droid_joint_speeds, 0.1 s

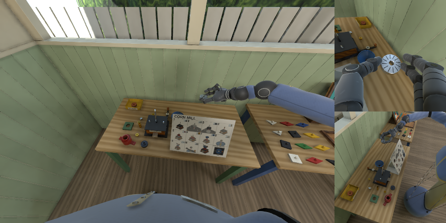R joints 71 65 -80 119 -33 -14 162, 807 -205 1075, 58 55 -60, 78 -60 20, 51, tips 0 -33 179, 15 42 178, -15 38 184. Torso joints 800. Base. Camera 136 -4 1614, 67 8 -74, 11 -99 -1

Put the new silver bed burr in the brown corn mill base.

[0.01, -0.01, 0.00, 0.00, -0.01, -0.02, 0.01, 0.76, 0.000, 0.000, 0.000, 0.000, 0.000, 0.000, 0.000, 0.000, 0.000, 0.000, -0.009, 0.121, -0.05]
